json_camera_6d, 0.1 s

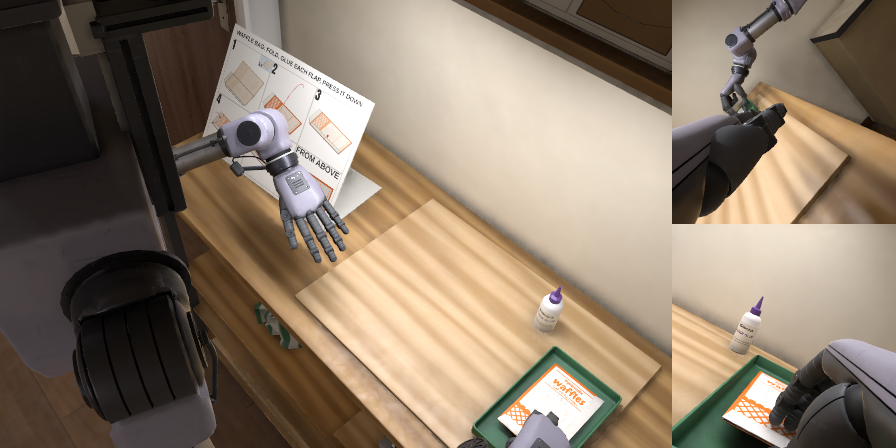R 309 339 1028, 18 24 95, 67 -74 6, 20, tips 14 27 125, 21 59 125, 5 64 126, -12 43 57, -28 40 51. L -61 23 1252, 19 72 67, -47 -54 70, 30, tips 56 -103 74, 30 -143 97, 5 -154 102, -20 -145 98, -44 -120 88. Base. Camera 1033, 0 -66 -75
{"right": {"position": [0.309, 0.339, 1.028], "rotation": [-0.718, -0.629, 0.298, 0.671, -0.739, 0.059], "gripper": 0.020, "thumb": [0.014, 0.027, 0.125], "index": [0.021, 0.059, 0.125], "middle": [0.005, 0.064, 0.126], "ring": [-0.012, 0.043, 0.057], "little": [-0.028, 0.040, 0.051]}, "left": {"position": [-0.061, 0.023, 1.252], "rotation": [-0.863, 0.446, -0.237, -0.470, -0.537, 0.700], "gripper": 0.030, "thumb": [0.056, -0.103, 0.074], "index": [0.030, -0.143, 0.097], "middle": [0.005, -0.154, 0.102], "ring": [-0.020, -0.145, 0.098], "little": [-0.044, -0.120, 0.088]}, "base": [0.000, 0.000, 0.000]}

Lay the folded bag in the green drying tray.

{"right": {"position": [0.306, 0.332, 1.016], "rotation": [-0.710, -0.637, 0.302, 0.690, -0.715, 0.113], "gripper": 0.037, "thumb": [0.015, 0.019, 0.125], "index": [0.023, 0.072, 0.126], "middle": [0.005, 0.075, 0.125], "ring": [-0.012, 0.042, 0.062], "little": [-0.027, 0.038, 0.057]}, "left": {"position": [-0.060, 0.023, 1.252], "rotation": [-0.863, 0.446, -0.237, -0.470, -0.536, 0.701], "gripper": 0.030, "thumb": [0.056, -0.103, 0.074], "index": [0.030, -0.143, 0.097], "middle": [0.005, -0.153, 0.103], "ring": [-0.020, -0.144, 0.097], "little": [-0.045, -0.122, 0.085]}, "base": [0.000, 0.000, 0.000]}
